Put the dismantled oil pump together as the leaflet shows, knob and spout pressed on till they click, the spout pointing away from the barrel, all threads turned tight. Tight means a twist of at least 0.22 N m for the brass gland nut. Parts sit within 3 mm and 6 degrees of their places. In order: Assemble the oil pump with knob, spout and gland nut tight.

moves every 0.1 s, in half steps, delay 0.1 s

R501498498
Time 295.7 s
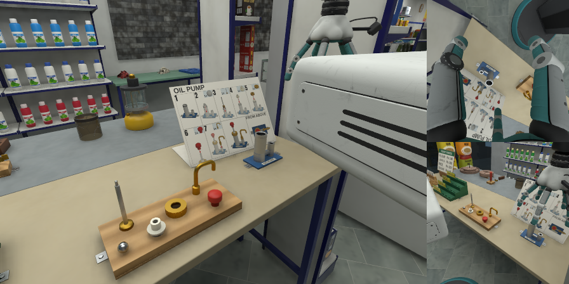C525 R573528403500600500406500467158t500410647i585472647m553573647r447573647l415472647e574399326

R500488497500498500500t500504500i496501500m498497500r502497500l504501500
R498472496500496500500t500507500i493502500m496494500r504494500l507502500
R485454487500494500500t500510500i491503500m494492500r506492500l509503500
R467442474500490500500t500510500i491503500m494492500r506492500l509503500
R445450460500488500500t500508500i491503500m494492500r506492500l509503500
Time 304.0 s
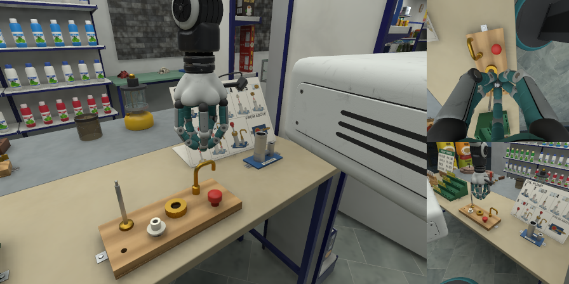C525 R495555360500600499455499411017t500484646i515495646m510513646r490514646l484495646e538407324

R577504579
R573504581503498500500
R571504583503496500500
R573506584
R570506587501498498500
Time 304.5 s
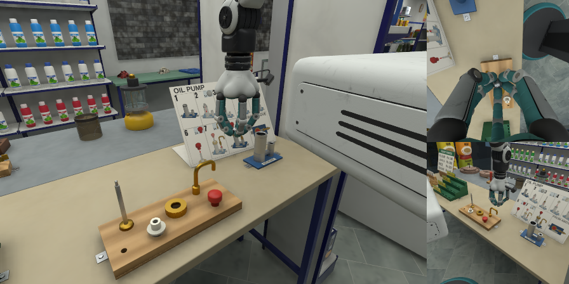C525 R515557382500600500458499409017t500484646i515495646m510513646r490514646l484495646e546409335

R566504589501496498500
R562504590
R558504592501498498500
R553504595501498498500
R547506596
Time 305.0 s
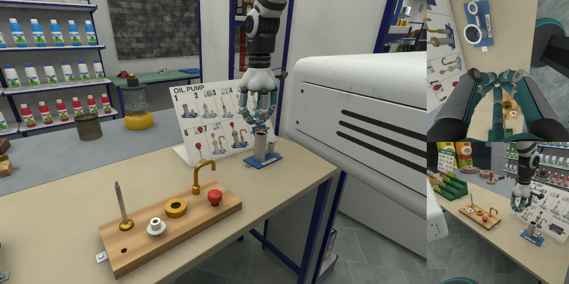C525 R531558408500600499460500408017t500484646i515495646m510513646r490514646l484495646e554416348

R540508585
R535510570
R523514546t500510494i487504493r507489493
R515514526
R505508510
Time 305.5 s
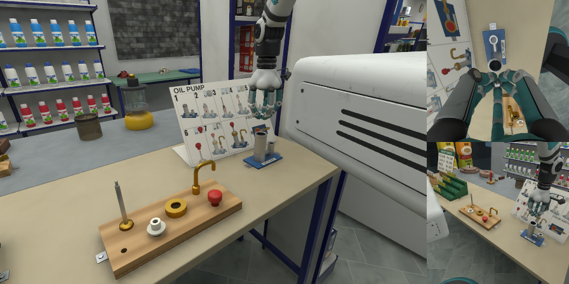C525 R539562425500600499460500408017t500484646i515495646m510513646r490514646l484495646e557425358

hold
hold
hold
R503514500
R503534503
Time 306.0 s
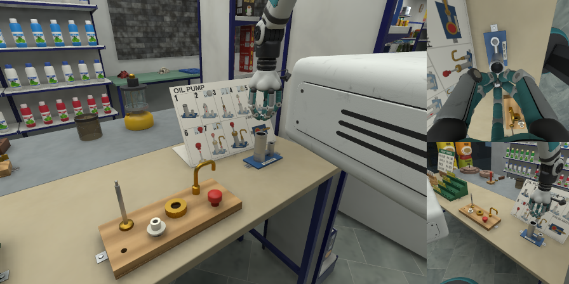C525 R539564425501600500460500408017t500484646i515495646m510513646r490514646l484495646e557426359

R503548503
R502548501t500507496i490503495m493491494r506491495l511504494
R501538498t500503498i497501498m498497498r502497498l504501498
R503524497t500499500i501500500m500501500r500501500l499500500
R503510497
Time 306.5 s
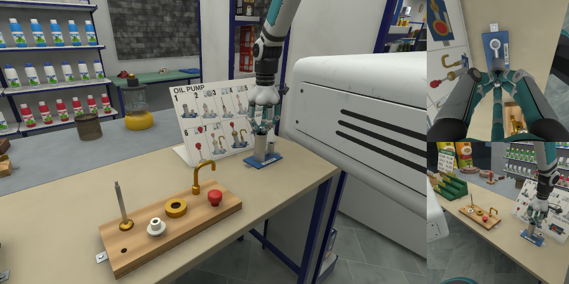C525 R539575426501600500460500408019t500483646i516495646m510514647r489514646l483495646e555433363

Rm500501500r499500500
Rt500499500i501500500r499500500l499500500
Rt500497499i503499499m502502499r498502499l497499499
Rr498503499
Rt500497500i504499500m503503500r499502500l497499500
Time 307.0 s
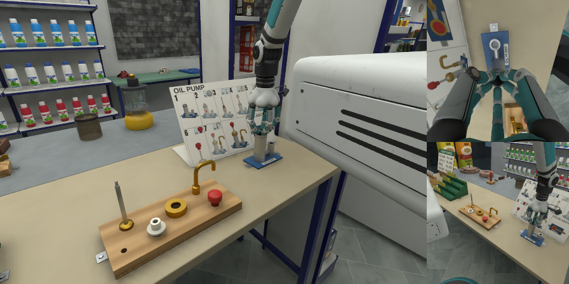C525 R539575426501600500460500408024t500480645i519494645m512516646r487516645l480494646e555433364

Rt500498501i503499501r499502501
Rt500498501
hold
hold
hold
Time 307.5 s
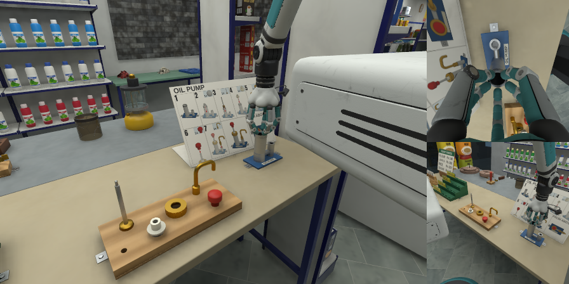C525 R539575426501600500460500408029t500477646i521493646m513518646r486518646l479493646e555433364

hold
R500482497
R495466493499498502500
R477454478
R457450458500498500500
R437456441
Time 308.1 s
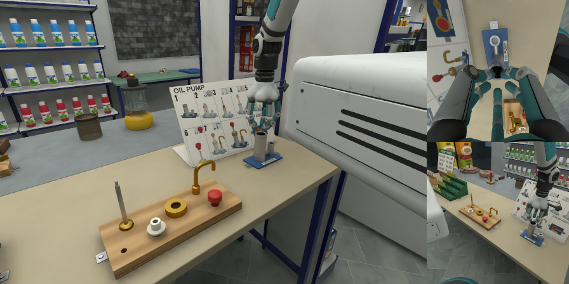C525 R535568423500600500461500408029t500477646i521493646m514518646r486518646l479493646e554426358

R427470432500498500500
R424482429
R422488428
R422492428499498502500
R422494428
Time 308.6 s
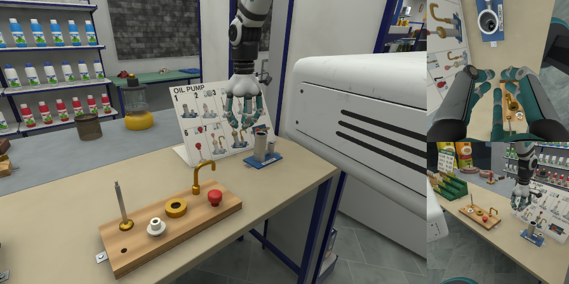C525 R514562404501600500462500407029t500477646i521493646m514518646r486518646l479493646e543419347

R422496428499498502500
R424496426
R424496426500498500500
R424496429
R424496429499498502500
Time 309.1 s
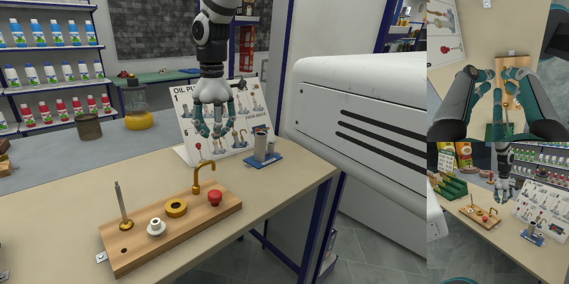C525 R492561384501600500464501407029t500477646i521493646m514518646r486518646l479493646e532417337

R422496428
R424498426499498502500
R424498426
R422496428499498502500
R422496428
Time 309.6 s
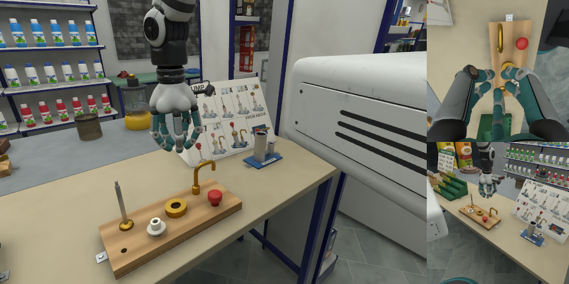C525 R470561364501600500465500406029t500477646i521493646m514518646r486518646l479493646e522419327

R424498429
R427502429
R433504437
R445504447
R465506464
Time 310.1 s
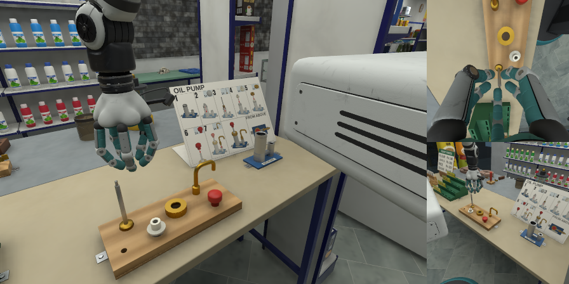C525 R450562346501600500466500406029t500477646i521493646m514518646r486518646l479493646e512424318

R479508479
hold
R500498497
hold
R504498498500498500500
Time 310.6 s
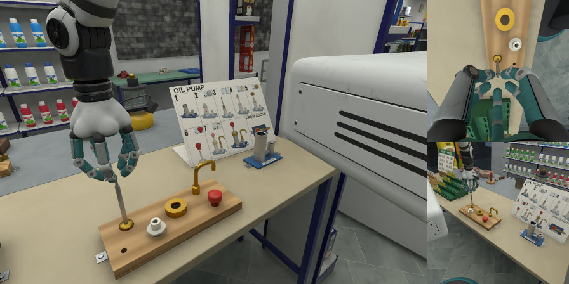C525 R446563342500600499466500406029t500477646i521493646m514518646r486518646l479493646e510425317

hold
hold
R501508498
R501522498502500501500
R503536500
